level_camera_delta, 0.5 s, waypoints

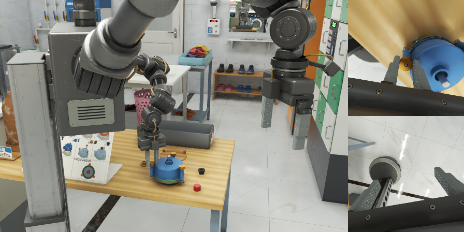R 223 259 649, 0 100 0, 26 0 -96, 110. L -90 668 1310, 0 100 0, 91 0 41, 26. Base. Camera 765, 0 33 94, 100 -1 0

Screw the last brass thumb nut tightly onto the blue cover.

R500500500 L500501499500626501474 B500500500
